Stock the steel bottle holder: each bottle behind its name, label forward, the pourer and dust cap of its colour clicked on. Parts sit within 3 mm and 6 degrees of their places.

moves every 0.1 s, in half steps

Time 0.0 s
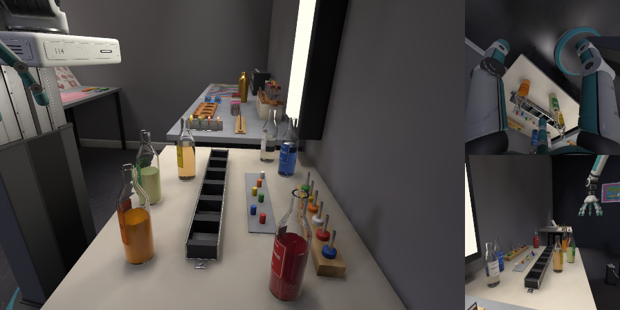C523 R404522339500600500521500598158t500410647i585472647m553573647r447573647l415472647e378389408

R498498501
R503500503500502500500t500504500i496501500m498497500r502497500l504501500
R511502504500504500500t500507500i493502500m496494500r504494500l507502500
R527508507500512500500t500510500i491503500m494492500r506492500l509503500
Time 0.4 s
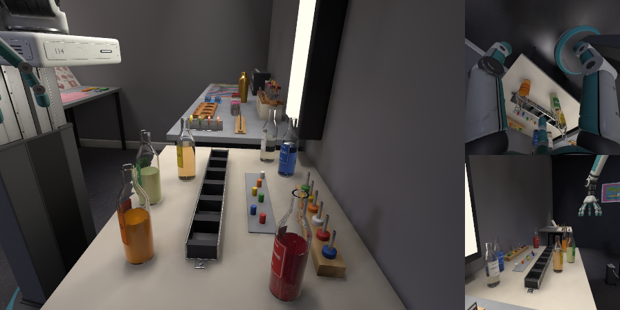C523 R406522339500600500524500597153t500416647i580474647m550568647r450568647l420474647e378389407

R550514512500522500500t500510500i490503500m494492500r506492500l510503500
R567520516500528500500t500509500i490503500m494492500r506492500l510503500
R576522516500532500500t500506500i490504500m494491500r506491500l510504500
R577522515499534498500t500505500i490504500m494491500r506491500l510504500
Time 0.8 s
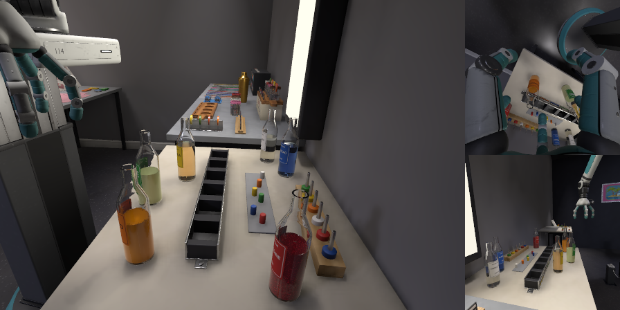C523 R421527342499600500545500589129t500426647i568478647m542558647r458558647l432478647e385392405

R576524518499534498500t500505500i490504500m494491500r506491500l510504500
R575522519499534498500t500507500i490503500m493491500r507491500l510503500
R575522519500532500500t500507500i489503500m493491500r507491500l511503500
R576524516500532500500t500508500i489503500m493491500r507491500l511503500
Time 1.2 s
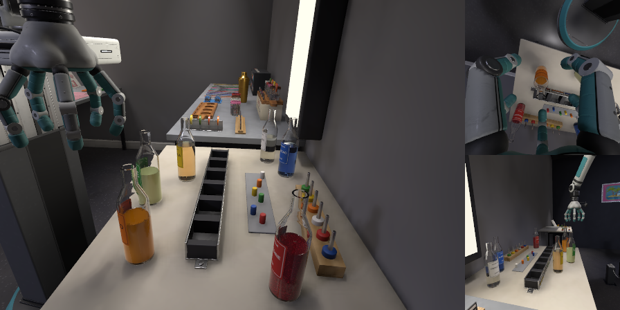C523 R439533346499600500566501575106t500434647i556482647m534547647r466547647l444482647e394396403

R576528516499534498500t500508500i489503500m493491500r507491500l511503500
R567528516501532497500t500509500i489504500m493491500r507491500l511504500
R557528514501528497500t500509500i489504500m493491500r507491500l511504500
R537524509499520498500t500509500i489504500m493490500r507490500l511504500
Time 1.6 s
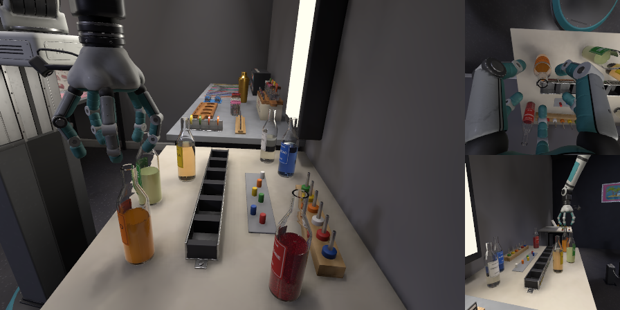C523 R453539349500600500582500558081t500445647i543486647m527537647r473537647l457486647e404403400

R518518505t500510500i489504500m493490500r507490500l511504500
R505508502t500510500i494502500m496494500r504494500l506502500
Rt500511500i494502500m497495500r503495500l506502500
Rt500511499i495501499m498496499r502496499l505501499
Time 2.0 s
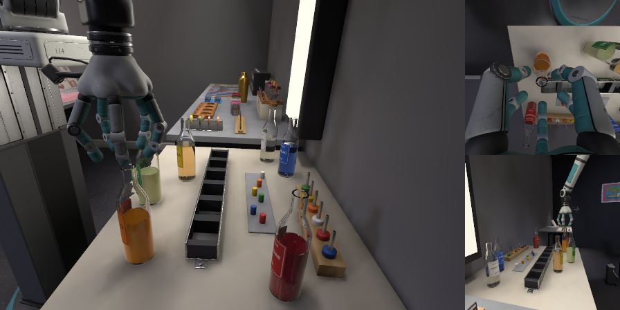C523 R455541349500600500583500556060t500458647i534489647m521529647r479529647l466489647e406404400

hold
Rt500507497i489503496m493491496r507491496l511503496
Rt500501500i499500500m499499500r501500500l501500500
Rt500503501r500501501
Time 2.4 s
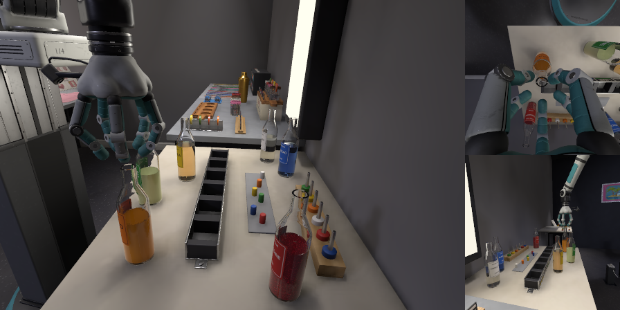C523 R455541349500600500582500557047t500464646i528491645m517524645r483524645l472491645e406404400

R496498502i504499502l496499502
Rt500502499i497501499m498498499r502497499l503501499
R497496503500502500500t500501500i501500500m501501500r499501500l499500500
hold
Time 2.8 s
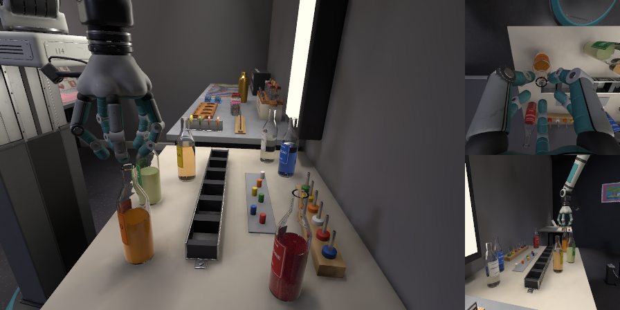C523 R455541350500600500583500556048t500467646i529490646m518525646r482525646l471490646e406404400

R498498501500500500500
R498502501i499500501m499499501r501499501l501500501
R500514500t500504500i496501500m498497500r502497500l504501500
R502528499t500505500m497497500r503496500
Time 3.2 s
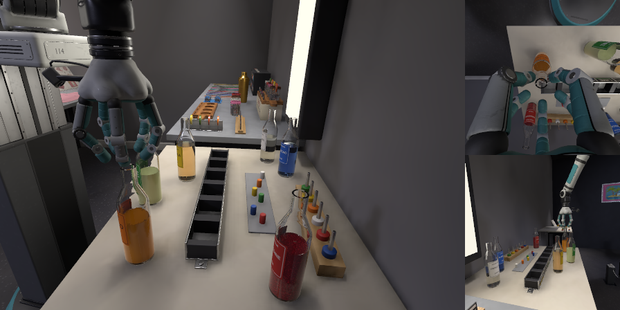C523 R455544349500600500583500556046t500469647i529490646m518524646r482525647l471490646e406405399

R502544499t500505500i495502500m497496500r503496500l505502500
R500550500t500505500i496502500m497497500r503496500l504502500
R498536501t500505500i496502500m497496500r503496500l504502500
R498516501t500505500i495502500m497496500r503496500l505502500
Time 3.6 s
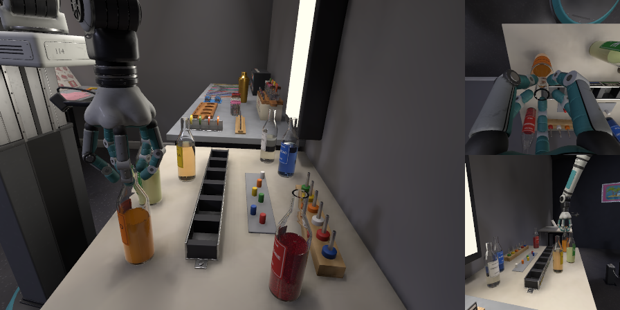C523 R455552349500600500583500556034t500475647i524492646m515521646r485520647l476492646e410410396

R496504502t500505500m497496500r503496500
Rt500505500i495501500m497496500r503496500l505501500
Rt500505500i495501500m497496500r503496500l505501500
Rt500501500i495501500m497496500r503495500l505501500
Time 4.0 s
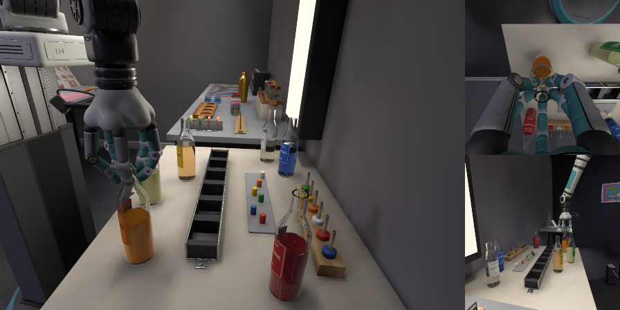C523 R455553349500600500583500556024t500480647i519494647m512516647r488516647l481494647e410411395

Rt500499500i495502500m497496500r503495500l503501500
Rt500501499i499501499m500499499r501498499l502500499
Rt500507497i493503496m496495497r504494496l508503496
Rt500512495i487505492m493490493r508490492l514505492
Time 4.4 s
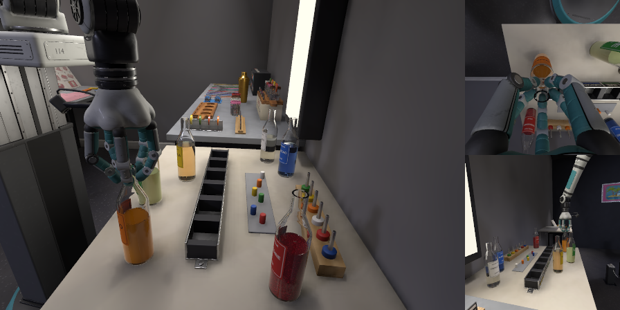C523 R455553349500600500583500556021t500480647i518494647m511515647r489515647l482494647e410411395

Rt500514494i482506490m490487491r511486490l518506490
Ri483505490m491487491r510486490
R498496501t500512494
R498488501
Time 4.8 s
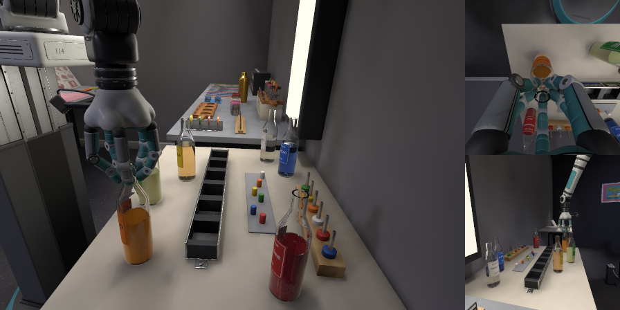C523 R455553349500600500583500556020t500481647i517495646m510515646r490515647l483495646e410411395

R502476504
R510450513500504500500
R525432526500508500500
R544432544500510500500
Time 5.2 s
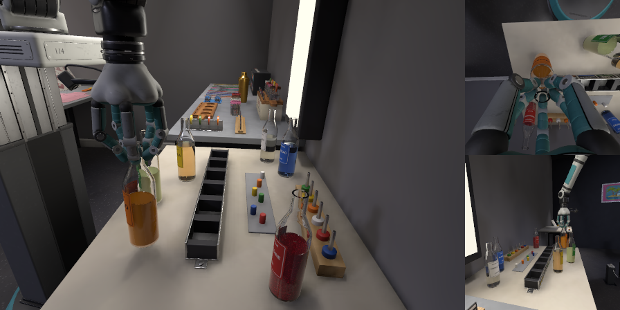C523 R459542353500600500585500553020t500481647i517495646m510514646r490515647l483495647e408406400

R561450560500510500500
R570468567500510500500
R570482567502510499500
R567488564502510499500
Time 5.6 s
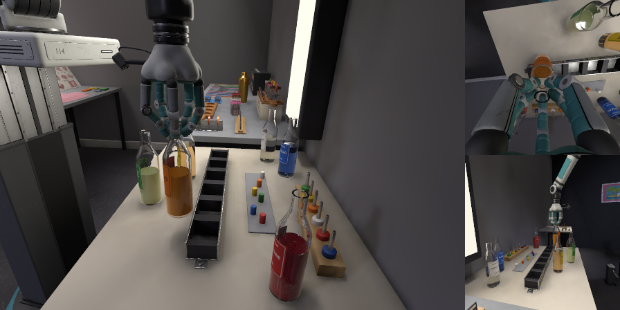C523 R475537368500600500589500546020t500481647i517495646m510514646r490515646l483495647e413404409

R561494562500510500500
R555498552499508498500
R543502542501506497500i483504490m492486491r508485490
R529504529
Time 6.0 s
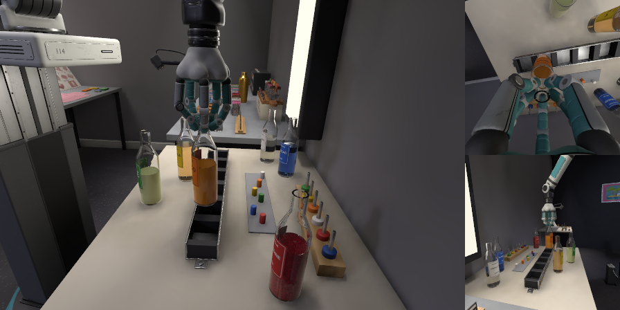C523 R486537378500600500591500540020t500481647i517495646m510514646r490514646l483495647e419406414

R515506518500502500500
R506504508
R501500502
hold
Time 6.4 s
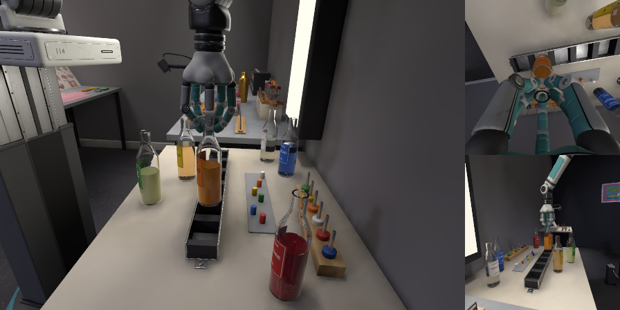C523 R488539380500600500592500540020t500481647i517494646m510514646r490514646l483494647e421407414

R497496499
hold
hold
hold
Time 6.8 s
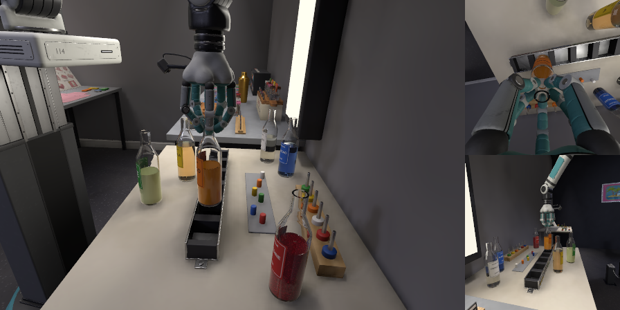C523 R488539380500600500592500540020t500481647i517494646m510514646r490514646l483494647e421407414

R497500497
R496504495502502499500t500512493i483504490m492487492r508486491l517504490
R495506494
R496506495
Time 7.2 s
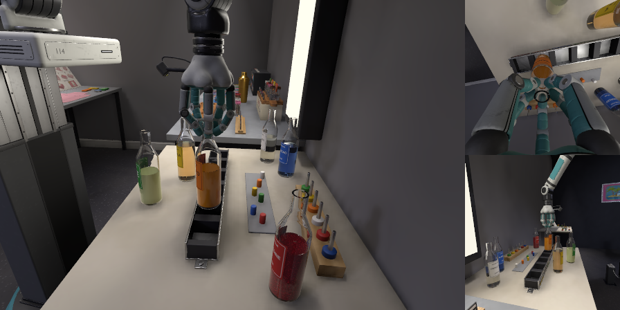C523 R487541379500600501592500539020t500481647i517494646m510514646r490514646l483494647e421408413

R497506499
R498506501
R496506502
R496506502
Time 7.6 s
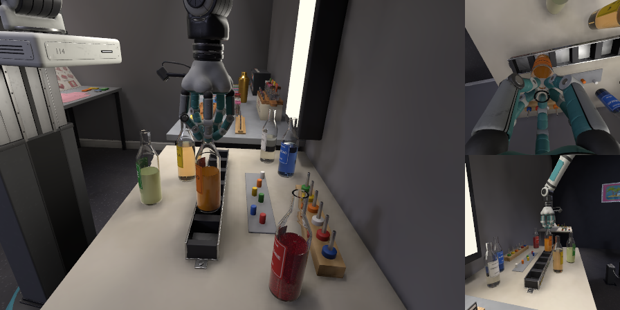C523 R487543379500600501592500539020t500481646i517494646m510514646r490514646l483494647e422409413

R497508499
R497508499
R498506501
R498506501
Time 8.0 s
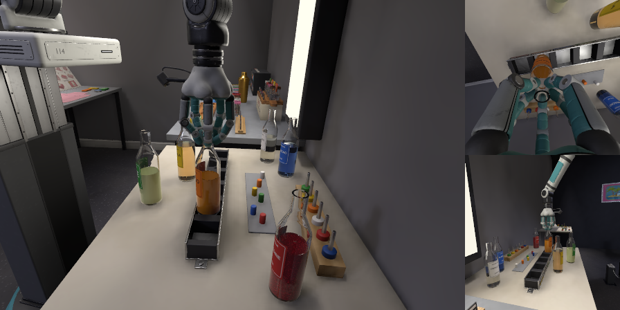C523 R488546379500600501592500539020t500481646i517494646m510514646r490514646l483494647e423411412

R498506501
R498506501
R500506500
R500506500
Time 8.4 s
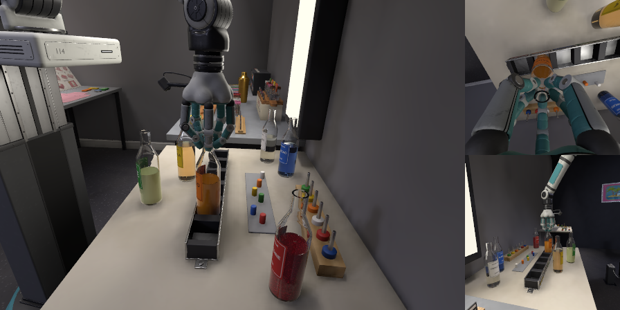C523 R488548379500600501592500539020t500481646i517494646m510514646r490514646l483494647e424412412

R498506501
R498508501
R498508501t500513493i483503490m493487492r507486492
R500506500
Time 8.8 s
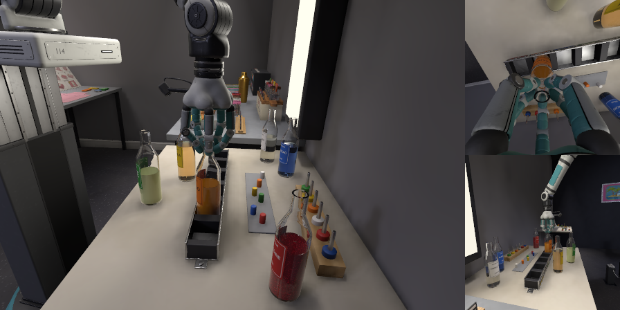C523 R488551379500600501592500539020t500481646i517494646m510514646r490514646l483494647e425414411

R500504500
R498506501
hold
R498496501
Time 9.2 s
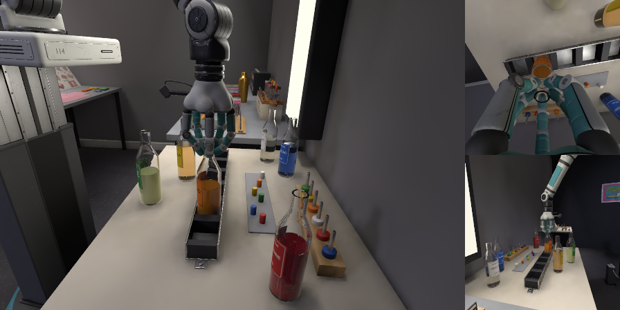C523 R488552379500600500592500539020t500481646i517494646m510514646r489514646l483494646e426415411

R497496499
hold
hold
hold
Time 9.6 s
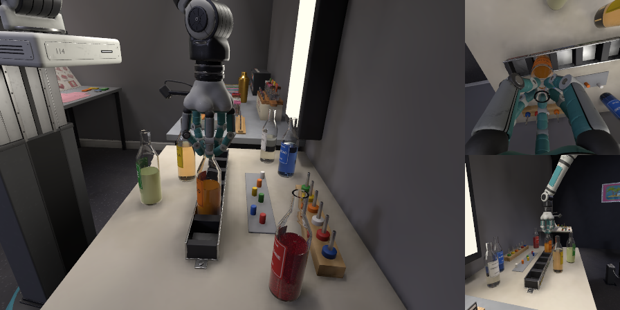C523 R488552379500600500592500539020t500481646i517494646m510514646r489514646l483494646e426415411

hold
Rt500512494i483503491m494488493r508487492
Rt500506497i492501496m497494497r504494497l508502496
R498494501t500499500i499500500m499500500r500499500l500500501
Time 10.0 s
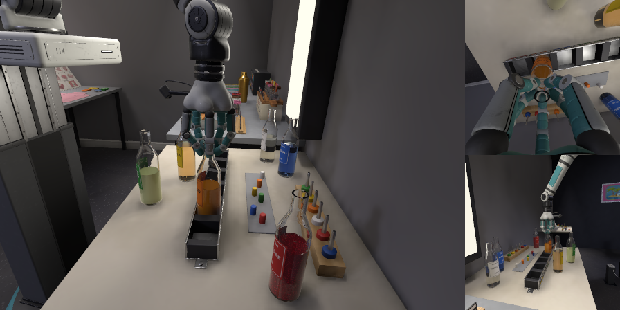C523 R488552379500600500592500539021t500481647i518494647m511514646r489514647l482494647e426415411

R498492501i501500500m500501500r499500500l499500500
R497490499m500501500r499500500
R497484499t500500499i500500499m501500499r499501499l500500499
R496472500t500499499i501500499m501501499l499499499
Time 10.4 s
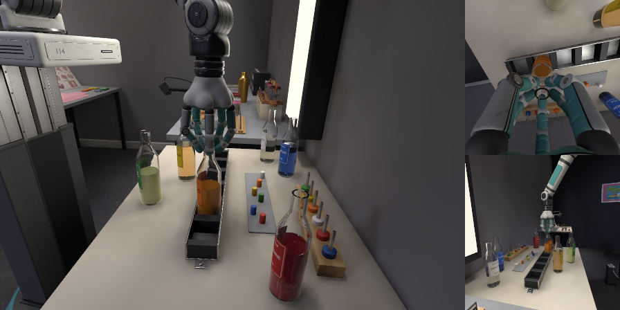C523 R488549379500600501592500539024t500479646i519493647m511516647r488516647l481494647e425414411

R487448506500496500500t500495500i505498499m504504499r497505499l495498499
R473428512500492500500t500492501i509497500m506508500r495508500l492497500
R448432526500490500500t500489500i511497500m507510500r493510500l489497500
R424452537500490500500t500492500m505508501
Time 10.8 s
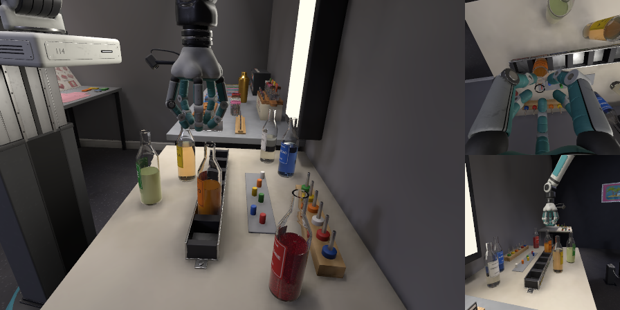C523 R480536383500600500590500545043t500470647i528491646m517524646r483524646l472491646e417403416

R410478543500488500500
R407498547500488500500
R407510547501490502500
R409516546501490502500
